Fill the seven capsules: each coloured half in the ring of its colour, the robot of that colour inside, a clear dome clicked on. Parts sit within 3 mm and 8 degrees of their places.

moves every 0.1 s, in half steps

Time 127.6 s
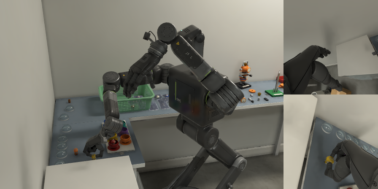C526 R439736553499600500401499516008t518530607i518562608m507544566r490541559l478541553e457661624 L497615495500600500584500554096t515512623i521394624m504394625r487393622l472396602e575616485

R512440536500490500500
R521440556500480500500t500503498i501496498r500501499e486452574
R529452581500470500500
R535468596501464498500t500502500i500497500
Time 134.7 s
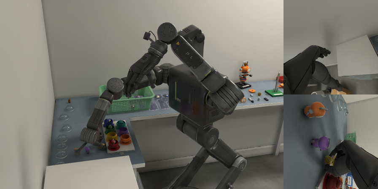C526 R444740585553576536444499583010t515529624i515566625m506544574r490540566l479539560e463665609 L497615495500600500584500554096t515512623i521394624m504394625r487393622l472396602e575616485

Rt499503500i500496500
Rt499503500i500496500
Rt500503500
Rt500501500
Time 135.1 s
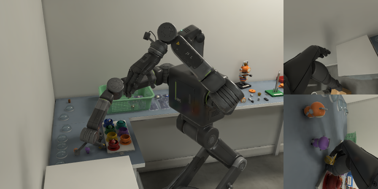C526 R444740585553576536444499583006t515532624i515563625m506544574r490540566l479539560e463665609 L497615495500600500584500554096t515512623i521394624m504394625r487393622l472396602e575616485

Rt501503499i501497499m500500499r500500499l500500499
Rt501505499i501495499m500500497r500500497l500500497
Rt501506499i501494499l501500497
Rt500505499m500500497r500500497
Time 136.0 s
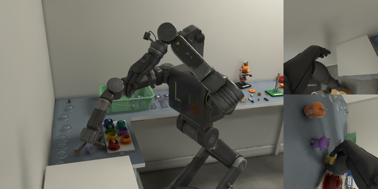C526 R444740585553576536444499583005t515533624i516562626m506544568r490541560l479540555e463665609 L497615495500600500584500554096t515512623i521394624m504394625r487393622l472396602e575616485

R498480506499498502500
R495478506492496504500
R496486507486492504500
R496490507478488505500
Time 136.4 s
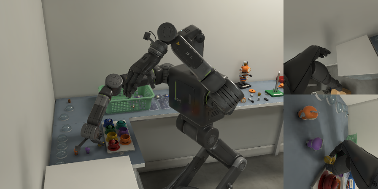C526 R443737586550580534441503581005t515533624i516562626m506544567r490541559l478540553e461661613 L497615495500600500584500554096t515512623i521394624m504394625r487393622l472396602e575616485

R496490507474484507500
R495490509470482509500
R495490509467480509500
R495492509465480510500
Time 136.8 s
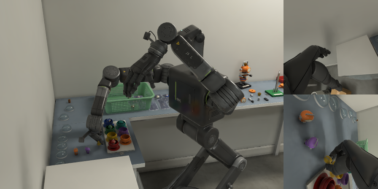C526 R442736587542588522431516570005t515533624i516562626m506544567r490541559l478540553e457654625 L497615495500600500584500554096t515512623i521394624m504394625r487393622l472396602e575616485

R494492511464480512500
R494494511465480510500
R493494512464478509500
R494496511464478509500
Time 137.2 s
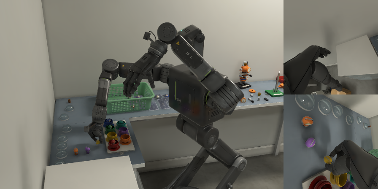C526 R440735588534594505420526554005t515533624i516562626m506544567r490541559l478540553e454649641 L497615495500600500584500554096t515512623i521394624m504394625r487393622l472396602e575616485

R493496512465480510500
R494496511465480510500
R491496511465480510500
R491498511465480510500e512500580
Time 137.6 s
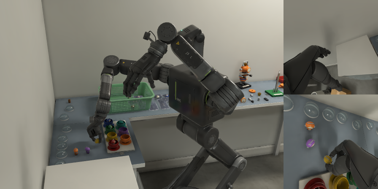C526 R438735589528595487412531536005t515533624i516562626m506544567r490541559l478540553e455649657 L497615496500600500584500554096t515512623i521394624m504394625r487393622l472396602e575616485

R491500511465480510500
R494500511465478510500
R494502511465480510500
R492500509463480511500
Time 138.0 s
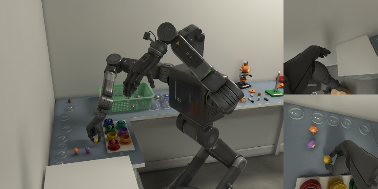C526 R436736590525592468406531515005t515533624i516562626m506544567r490541559l478540553e458651672 L497615496500600500584500554096t515512623i521394624m504394625r487393622l472396602e575615485

R491500511463480511500
R491500511465478510500
R491500511465480510500
R492502509465480510500
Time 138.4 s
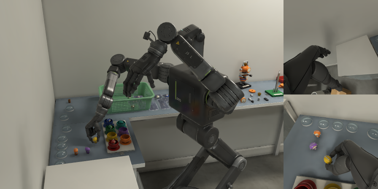C526 R434736591525583450403525495005t515533624i516562626m506544567r490541559l478540553e463655685 L497615496500600500584500554096t515512623i521394624m504394625r487393622l472396602e575615485

R492502509465480510500
R492502506468482510500
R492502506472484508500
R496502505479488506500
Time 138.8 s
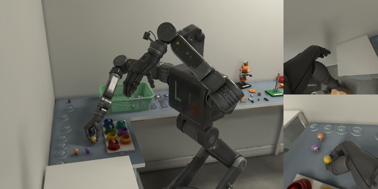C526 R432736592527573438404517478005t515533624i516562626m506544567r490541559l478540553e468659691 L497615496500600500584500554096t515512623i521394624m504394625r487393622l472396602e575615485

R500502503486492504500
R502500501490496502500
hold
hold
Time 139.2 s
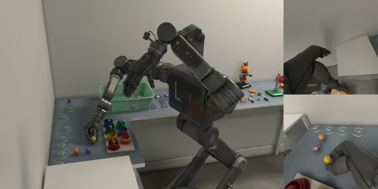C526 R432737593528570434404514475005t515533624i516562626m506544567r490541559l478540553e469661693 L497615496500600500584500554096t515512623i521394624m504394625r487393622l472396602e575615485

hold
hold
R503506497502498501500
R503516497
R503518497
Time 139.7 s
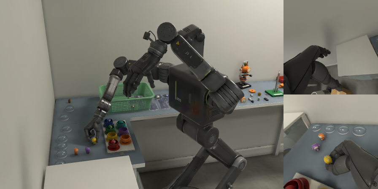C526 R432739592528571435404514474005t515533624i516562626m506544567r490541559l478540553e468662692 L497615496500600500584500554096t515512623i521394624m504394625r487393622l472396602e575615485

R503510500
hold
R502500501
Rt501505499i500495498r500501499
hold
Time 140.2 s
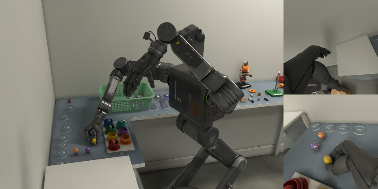C526 R432740592528571435404514474005t515532624i516561626m506544567r490541559l478540553e468663692 L497615496500600500584500554096t515512623i521394624m504394625r487393622l472396602e575615485

hold
Rt500503499i500498499
Rt499500500i500500501r500499501
Rt499499500i500501501
Rt500498500i500502500
Rt500498500
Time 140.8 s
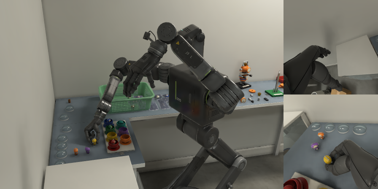C526 R432740592528571435404514474007t515531625i515563626m506544567r490541559l478541553e468663692 L497615496500600500584500554096t515512623i521394624m504394625r487393622l472396602e575615485

Rt500497500i500503500
Rt500492500i500508500m500500502r500500502l500500502
Rt500490500i500511500m500501504r500499503l501498503
Ri500510500r500498503l501498503
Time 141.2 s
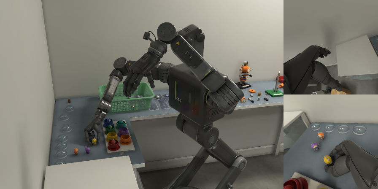C526 R432740592528571435404514474017t515524625i516569625m506544568r490541561l478540555e468663692 L497615496500600500584500554096t515512623i521394624m504394625r487393622l472396602e575615485

Ri499508500m500500505r500499503l501499503
Ri499506500m500499504l500500502
Rr500500502l500500502
R500496503r500500502
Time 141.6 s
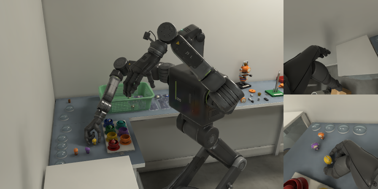C526 R432740592528571435404514474025t515520625i515576625m506544573r490539564l479539558e468663692 L497615496500600500584500554096t515512623i521394624m504394625r487393622l472396602e575615485

R498490509i499502500m500500501l500500502
R494476516r500501501
R491458524i500498500e510464519
R492454522507500504500i501497500e513470521
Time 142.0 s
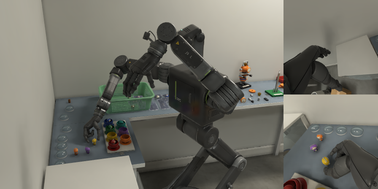C526 R431736595528571435404514474026t515519625i515577625m506543574r490540566l479539560e469659694 L497615496500600500584500554096t515512623i521394624m504394625r487393622l472396602e575615485

R498462512521498509500e508482512
R503470500531496513500i500498500e500488500
R503474497534496515500e492488488
R503474497536496517500
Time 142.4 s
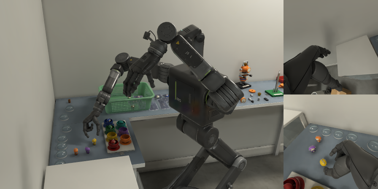C526 R430730597523583449404511475024t515519625i515575625m506544574r490540566l479539560e470656695 L497615496500600500584500554096t515512623i521394624m504394625r487393622l472396602e575615485

R503476497536498517500
R503474497536498517500
R503474497534498515500
R503476497534496515500
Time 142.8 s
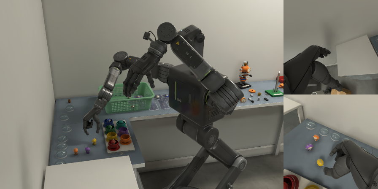C526 R430726598514595470403506475024t515519625i515574625m506544574r490540566l479539560e467652690 L497615496500600500584500554096t515512623i521394624m504394625r487393622l472396602e574616485

R503476497536496517500
R504478498536498517500
R505478497536498517500
R504482498528498513500
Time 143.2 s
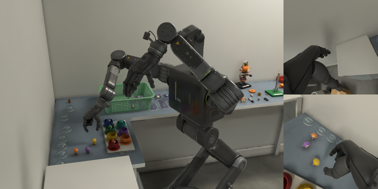C526 R430723598503600494403501475024t515519625i515574625m506544574r490540566l479539560e463648683 L497615496500600500584500554096t515512623i521394624m504394625r487393622l472396602e574616485

hold
hold
R502498501
hold
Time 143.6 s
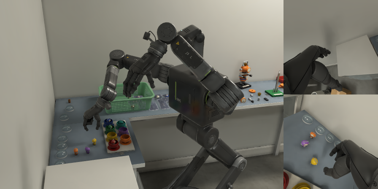C526 R430721598500600500403500474024t515519625i515574625m506544574r490540566l479539560e462647680 L497615496500600500584500554096t515512623i521394624m504394625r487393622l472396602e574616485

hold
Rt500497501i500505501
Rt500487501i500515501
Rt500477500i500522500
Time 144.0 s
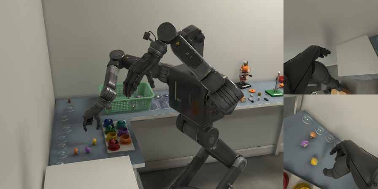C526 R429721598500600500403500474036t515512626i515584627m506544574r490540566l479539560e462647680 L497615496500600500584500554096t515512623i521394624m504394625r487393622l472396602e574616485

Rt500473498i500524498
Rt500480497i500517497
hold
hold
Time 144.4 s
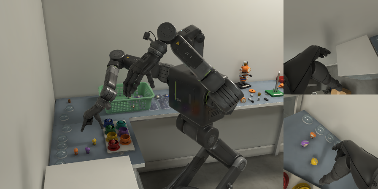C526 R429721598500600500403500474069t515489623i515602625m506544574r490540566l479539560e462647680 L497615496500600500584500554096t515512623i521394624m504394625r487393622l472396602e574616485

hold
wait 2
R502490491500496500500t500509502i500497501
R500482482500490500500t500515502i500491501
R495480465500480500500t500516499i500489500e493486481
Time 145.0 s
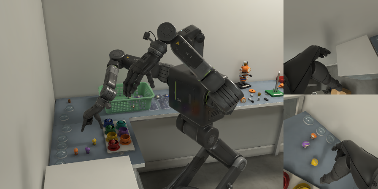C526 R429721597500600500404500472065t515492624i515600625m506544574r490540566l479539560e461646679 L497615496500600500584500554096t515512623i521394624m504394625r487393622l472396602e574616485

R494486454500472500500t500512494i500491498e492486472
R495492444500464500500t500510487i500492491e490486468
R496498439500460500500t501510484i501489483
R494502438499460502500t501510488i501489484
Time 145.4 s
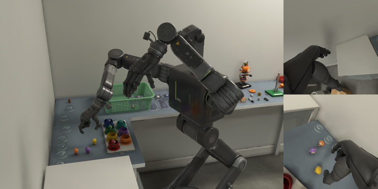C526 R428719586500600501413501450036t516512613i515583617m506544574r490540566l479539560e459644673 L497615496500600500584500554096t515512623i521394624m504394625r487393622l472396602e574616485

R493508440499460502500t501513493i501490490
R493522445499460502500i501490497
R494532451499458502500t500502499i501497499m500500499l500500499
R497546463500458500500i500499500m499500500l501500500
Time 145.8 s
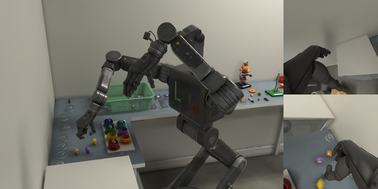C526 R426723575500600501430500428019t517523606i517571607m506544574r490540566l479539560e457645665 L497615496500600500584500554096t515512623i521394624m504394625r487393622l472396602e575616485

R498550475500460500500t500499500i500498500
R500548487499466502500t500502500
R501536496499474502500t500503500
R502520501t500501500m501500500
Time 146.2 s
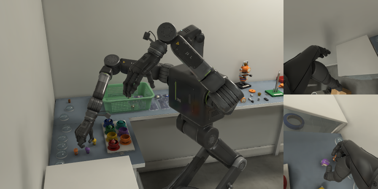C526 R426732571499600501449500414018t517523606i517570607m505543574r490540566l479539560e455649661 L497615495500600500584500554096t515512623i521394624m504394625r487393622l472396602e575616485

Rt500503499i500497499m501500497r500500498l500500498
Rt500499500i500499500m501500500r499500500l499500500
Rt500502500i500497500m500500499r500500499l500500499
Rt501501501i500501501m500500502r500500501l500500501
Rt500502500i500499500m500500501
Rt501500500i500501500
